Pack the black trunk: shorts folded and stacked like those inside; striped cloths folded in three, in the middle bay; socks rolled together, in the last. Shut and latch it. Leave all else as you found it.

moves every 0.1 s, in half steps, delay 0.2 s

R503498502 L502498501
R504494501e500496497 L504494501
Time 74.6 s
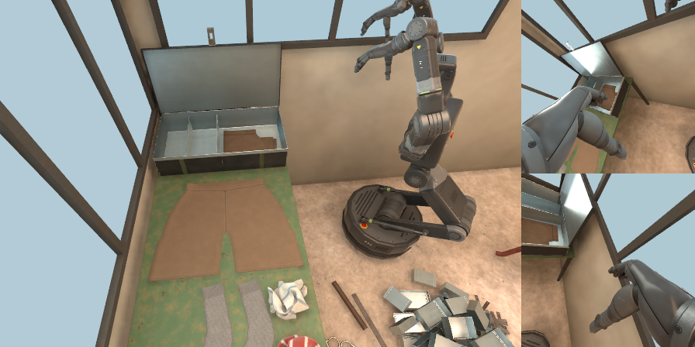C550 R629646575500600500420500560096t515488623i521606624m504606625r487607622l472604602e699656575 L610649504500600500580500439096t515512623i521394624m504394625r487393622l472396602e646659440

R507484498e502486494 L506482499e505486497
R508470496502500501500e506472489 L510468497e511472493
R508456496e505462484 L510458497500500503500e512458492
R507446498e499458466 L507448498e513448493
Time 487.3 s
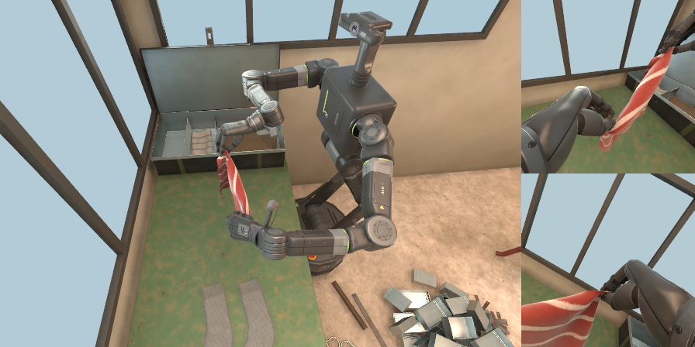C550 R465680423451581469419444483000t515541624i522550626m506548626r487547622l472549609e492671519 L483710377499570571599510491023t515467626i522431628m504427629r486426625l469425612e583689350

Li500493499r501494498l501495499
Lr500495499
hold
hold
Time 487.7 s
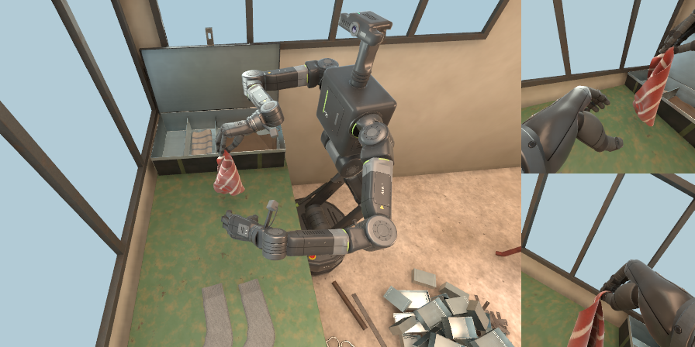C550 R465680423451581469419444483000t515541624i522550626m506548626r487547622l472549609e492671519 L483710377499570571599510491073t515497625i521409626m504410625r488410622l472408608e583689350

hold
hold
hold
hold
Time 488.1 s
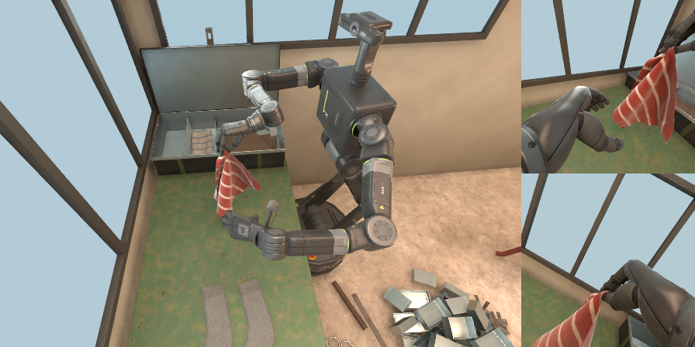C550 R465680423451581469419444483000t515541624i522550626m506548626r487547622l472549609e492671519 L483710377499570571599510491074t515497624i521409626m504409625r488409622l472408608e583689350

L505496497500498500500
L510498485503496500500
L516498477503492500500
L519500477506486499500
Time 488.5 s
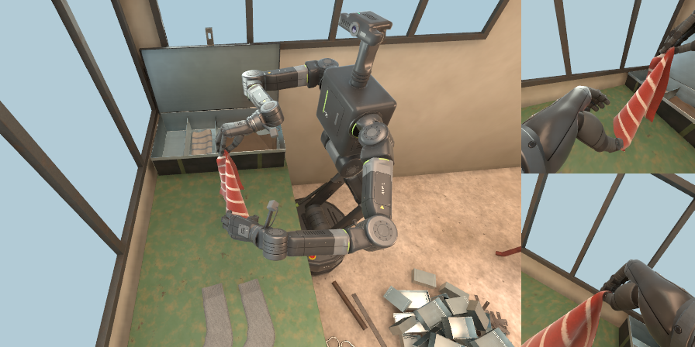C550 R465680423451581469419444483000t515541624i522550626m506548626r487547622l472549609e492671519 L483710376499570571599510492074t515497624i521409626m504409625r488409622l472408608e584689350

L521502481507484498500
L522508482507482498500
R502498504 L524512483507482498500
L525516484508482499500
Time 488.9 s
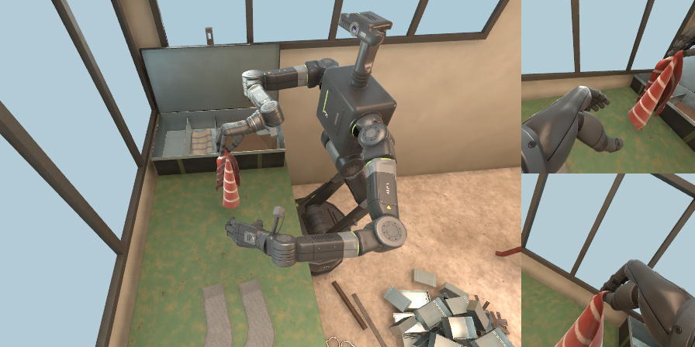C550 R465680423451581469419444483000t515541624i522550626m506548626r487547622l472549609e492671519 L487711371493567574600510501074t515497624i521409626m504409625r488409622l472408608e589688349

L526518487508482499500
L529522490508480499500
L523516493507484498500
L514508498
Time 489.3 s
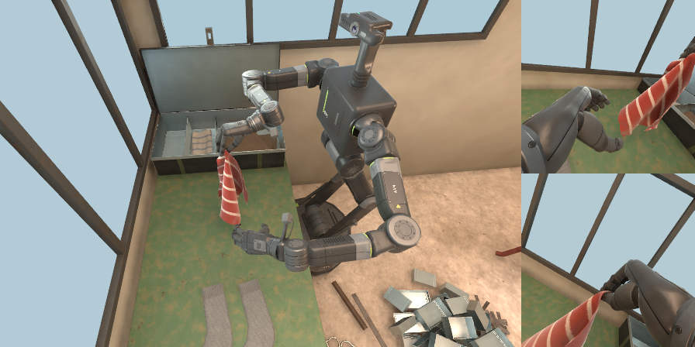C550 R465680423451581469419444483000t515541624i522550626m506548626r487547622l472549609e492671519 L491714368483563576599508515074t515497624i521409626m504409625r488409622l472408608e598686348

hold
hold
hold
hold
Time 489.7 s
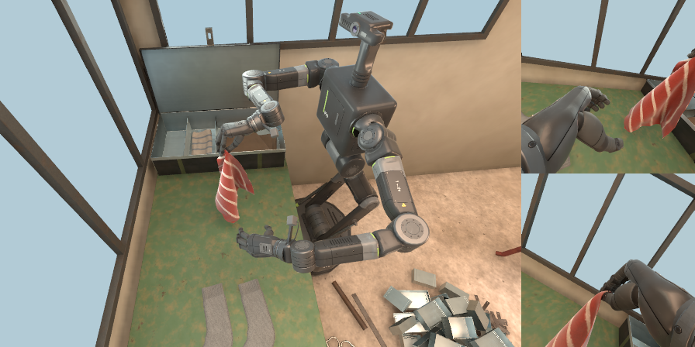C550 R465680423451581469419444483000t515541624i522550626m506548626r487547622l472549609e492671519 L493716367479561576598507521074t515497624i521409626m504409625r488409622l472408608e603683348

hold
hold
hold
hold
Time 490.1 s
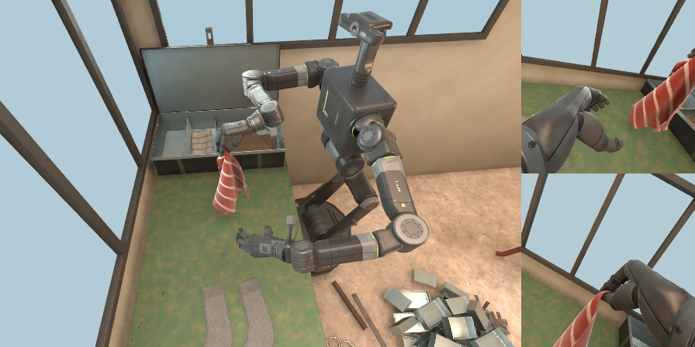C550 R465680423451581469419444483000t515541624i522550626m506548626r487547622l472549609e492671519 L493716367480561576598507520074t515497624i521409626m504409625r488409622l472408608e603683348

hold
hold
hold
hold
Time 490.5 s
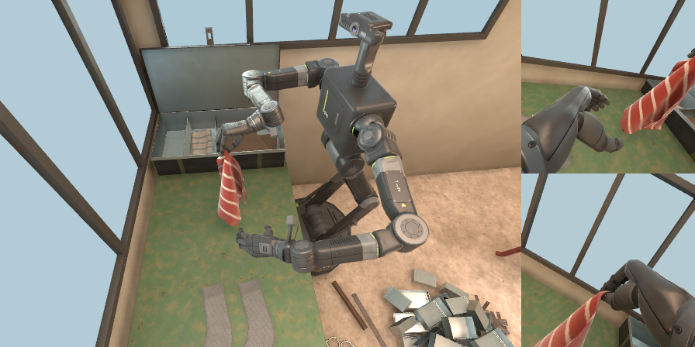C550 R465680423451581469419444483000t515541624i522550626m506548626r487547622l472549609e492671519 L493716367480561576598507520074t515497624i521409626m504409625r488409622l472408608e603683348

hold
hold
hold
hold
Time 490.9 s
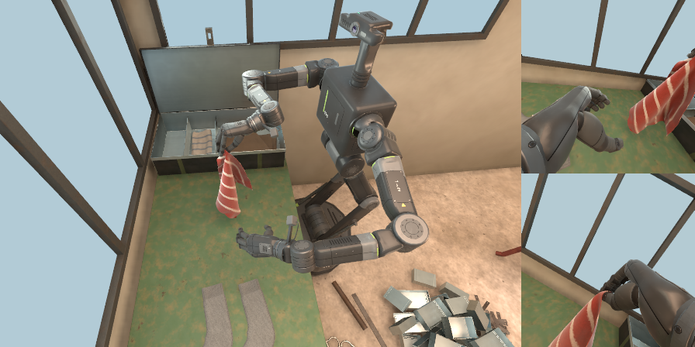C550 R465680423451581469419444483000t515541624i522550626m506548626r487547622l472549609e492671519 L493716367480561576598507520074t515497624i521409626m504409625r488409622l472408608e603683348

hold
hold
hold
hold
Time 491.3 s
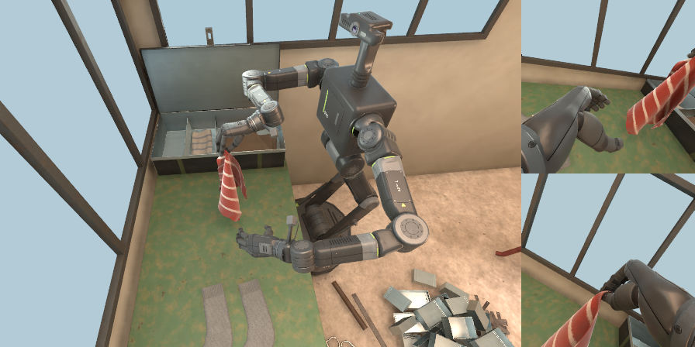C550 R465680423451581469419444483000t515541624i522550626m506548626r487547622l472549609e492671519 L493716367480561576598507520074t515497624i521409626m504409625r488409622l472408608e603683348

hold
hold
hold
hold
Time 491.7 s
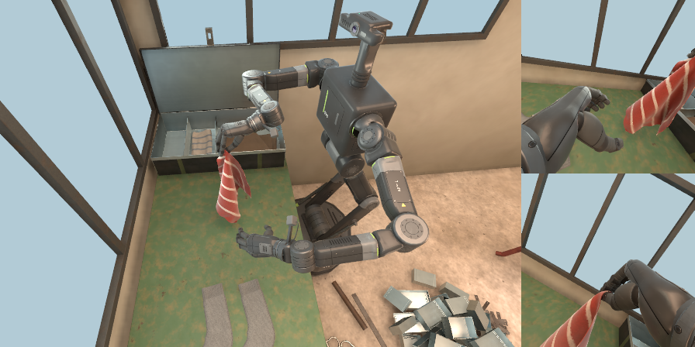C550 R465680423451581469419444483000t515541624i522550626m506548626r487547622l472549609e492671519 L493716367480561576598507520074t515497624i521409626m504409625r488409622l472408608e603683348

hold
hold
hold
hold
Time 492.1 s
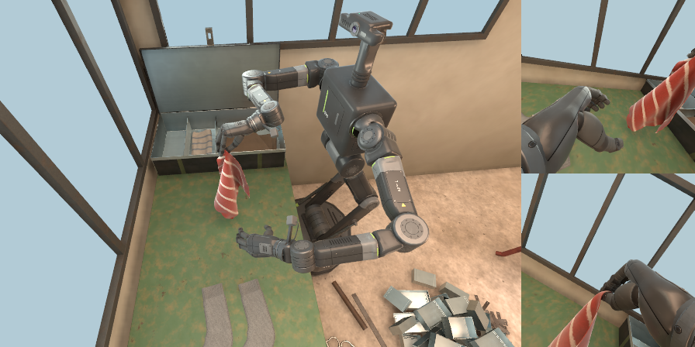C550 R465680423451581469419444483000t515541624i522550626m506548626r487547622l472549609e492671519 L493716367480561576598507520074t515497624i521409626m504409625r488409622l472408608e603683348

hold
hold
hold
hold
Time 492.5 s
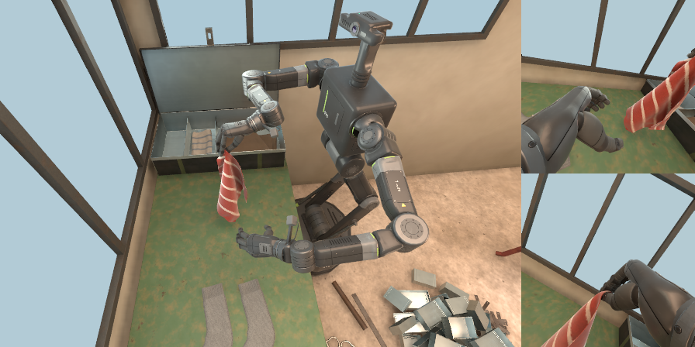C550 R465680423451581469419444483000t515541624i522550626m506548626r487547622l472549609e492671519 L493716367480561576598507520074t515497624i521409626m504409625r488409622l472408608e603683348

hold
hold
hold
hold
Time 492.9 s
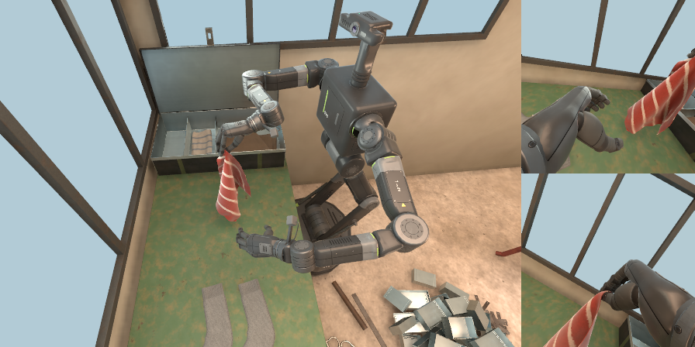C550 R465680423451581469419444483000t515541624i522550626m506548626r487547622l472549609e492671519 L493716367480561576598507520074t515497624i521409626m504409625r488409622l472408608e603683348

hold
hold
hold
hold
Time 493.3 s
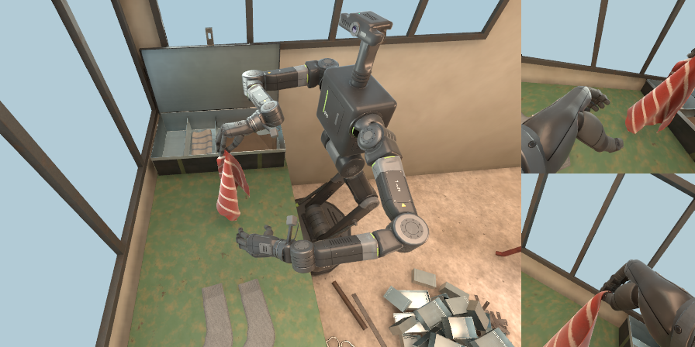C550 R465680423451581469419444483000t515541624i522550626m506548626r487547622l472549609e492671519 L493716367480561576598507520074t515497624i521409626m504409625r488409622l472408608e603683348

hold
hold
hold
hold
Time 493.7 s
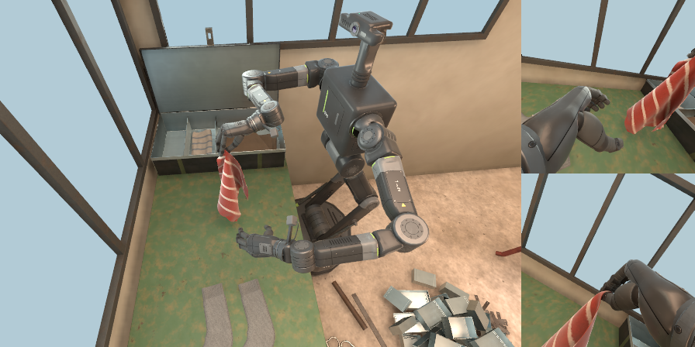C550 R465680423451581469419444483000t515541624i522550626m506548626r487547622l472549609e492671519 L493716367480561576598507520074t515497624i521409626m504409625r488409622l472408608e603683348

hold
hold
hold
hold
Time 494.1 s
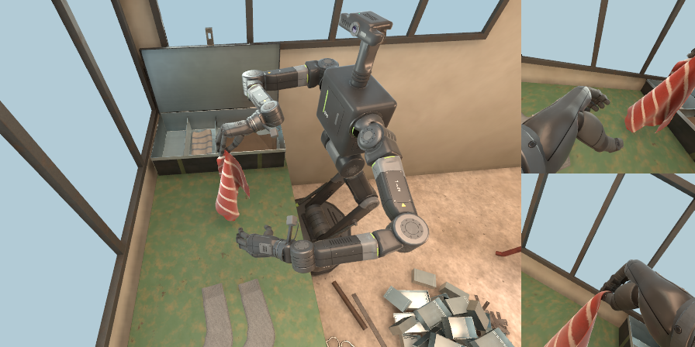C550 R465680423451581469419444483000t515541624i522550626m506548626r487547622l472549609e492671519 L493716367480561576598507520074t515497624i521409626m504409625r488409622l472408608e603683348

hold
hold
hold
hold
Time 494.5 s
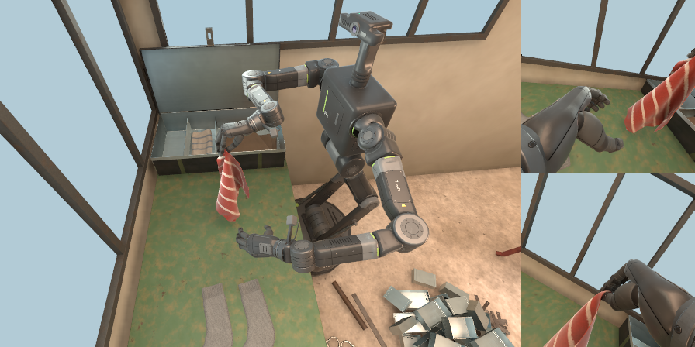C550 R465680423451581469419444483000t515541624i522550626m506548626r487547622l472549609e492671519 L493716367480561576598507520074t515497624i521409626m504409625r488409622l472408608e603683348

hold
hold
hold
hold
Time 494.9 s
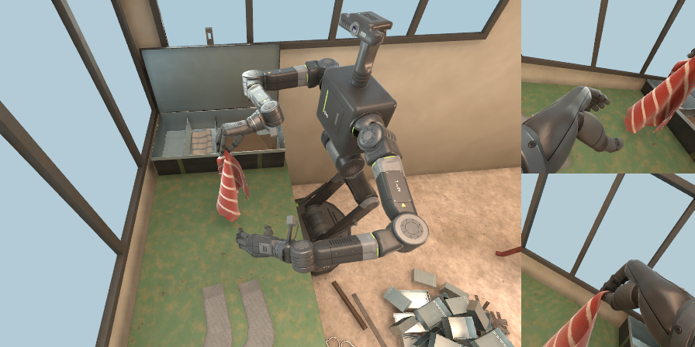C550 R465680423451581469419444483000t515541624i522550626m506548626r487547622l472549609e492671519 L493716367480561576598507520074t515497624i521409626m504409625r488409622l472408608e603683348

hold
hold
hold
hold
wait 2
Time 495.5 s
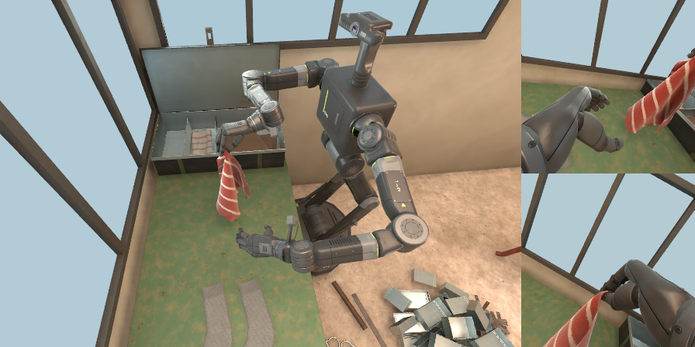C550 R465680423451581469419444483000t515541624i522550626m506548626r487547622l472549609e492671519 L493716367480561576598507520074t515497624i521409626m504409625r488409622l472408608e603683348

hold
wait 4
L500502513t500497500i500502500m500503500r500503500l500505501
L499506527503500500500t500491500i500507500m500508500r500508500l500510501
L497512546504500498500t500488500i500511500m500512500r500512500l500506501
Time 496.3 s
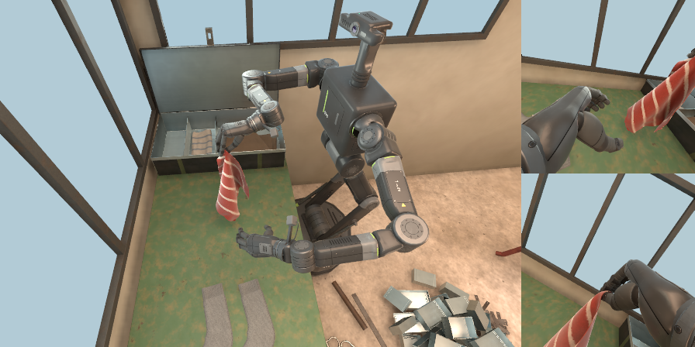C550 R465680423451581469419444483000t515541624i522550626m506548626r487547622l472549609e492671519 L493716367480561576598507520073t515497624i521409626m504409625r488409622l472408608e603683348

L496516556506502499500t500490500i500511500m500506500r500505500l500505500
L495518560506502499500t500491500i500504500m500502500r500504500e492506501
L494520562507500498500t500501500i500501500m500502500r500502500l500501500
L493518561507500498500t500497500i500503500r500503500l500501500
